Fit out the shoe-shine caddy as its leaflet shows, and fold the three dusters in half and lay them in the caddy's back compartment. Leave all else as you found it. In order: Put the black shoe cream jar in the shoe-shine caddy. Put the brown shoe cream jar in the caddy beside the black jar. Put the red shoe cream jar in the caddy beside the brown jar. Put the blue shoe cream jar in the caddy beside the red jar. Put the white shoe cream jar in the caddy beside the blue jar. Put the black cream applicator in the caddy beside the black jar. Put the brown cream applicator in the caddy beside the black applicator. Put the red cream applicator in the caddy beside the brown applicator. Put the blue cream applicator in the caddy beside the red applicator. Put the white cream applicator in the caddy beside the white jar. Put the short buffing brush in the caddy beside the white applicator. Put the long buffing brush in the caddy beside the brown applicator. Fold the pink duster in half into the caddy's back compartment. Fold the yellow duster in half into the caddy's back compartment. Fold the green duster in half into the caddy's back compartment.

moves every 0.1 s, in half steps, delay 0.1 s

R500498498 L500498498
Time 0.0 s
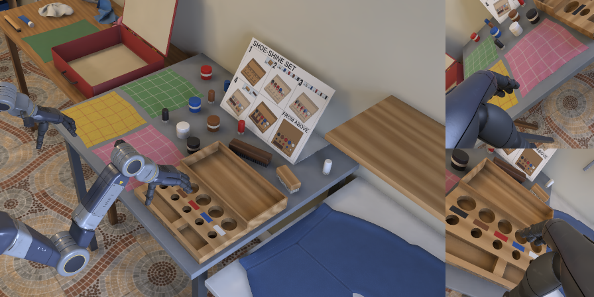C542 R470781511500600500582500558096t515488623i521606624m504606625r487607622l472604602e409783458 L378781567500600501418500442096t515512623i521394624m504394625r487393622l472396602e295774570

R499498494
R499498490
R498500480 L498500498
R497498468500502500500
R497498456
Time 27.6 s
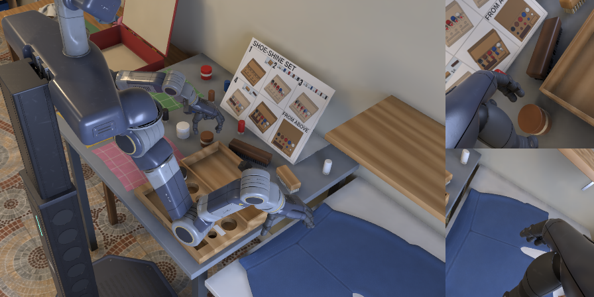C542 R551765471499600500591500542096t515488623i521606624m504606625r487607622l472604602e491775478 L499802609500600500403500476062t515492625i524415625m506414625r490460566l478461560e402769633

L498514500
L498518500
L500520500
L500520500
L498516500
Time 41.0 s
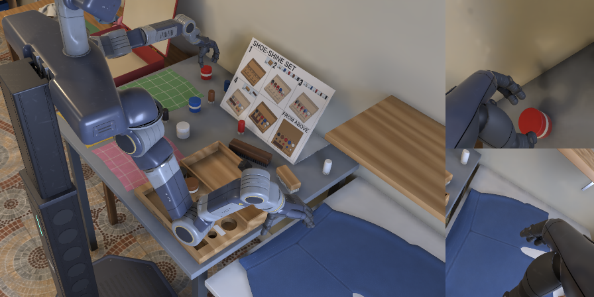C542 R551764471500600500591500542096t515488623i521606624m504606625r487607622l472604602e491775478 L497801716500600500427500431053t515487624i524419626m507420625r490459566l479461560e416742651

L496522500
L496526498
L496526498
L498520498
L498512498
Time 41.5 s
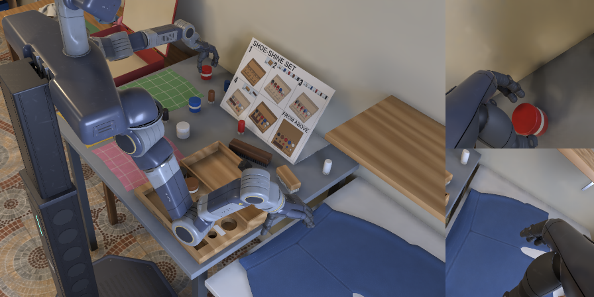C542 R551764471500600500591500542096t515488623i521606624m504606625r487607622l472604602e491775478 L496806717499600500427499431059t515490624i524416625m507416625r490459566l479461560e418744649

hold
hold
hold
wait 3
L498496496
hold
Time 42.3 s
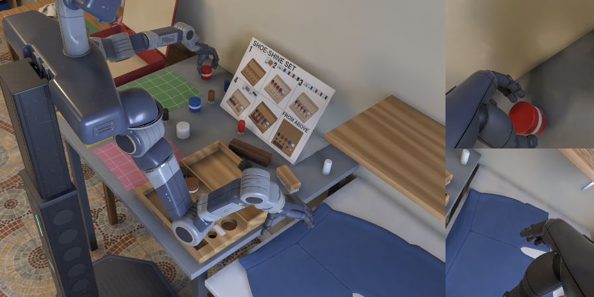C542 R551764471500600500591500542096t515488623i521606624m504606625r487607622l472604602e491775478 L496809717499600500427499431059t515490624i524416625m507416625r490459566l479461560e419745649

hold
hold
Lt500494500i500505500m500505500
hold
Li500505500m500505500
Lt500496500i500505500m500505500
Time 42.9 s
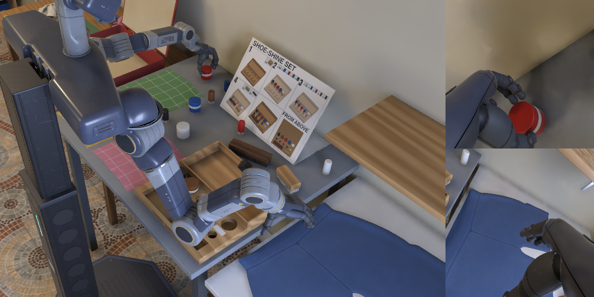C542 R551764471500600500591500542096t515488623i521606624m504606625r487607622l472604602e491775478 L496809716499600500427499431052t515486624i524420626m507419625r490459566l479461560e418745649

Lt500496500i500505500m500505500
Lt500501500i500505500m500505500
Li500506500m500505500
Li500506500m499500500
Li500506500m500499500
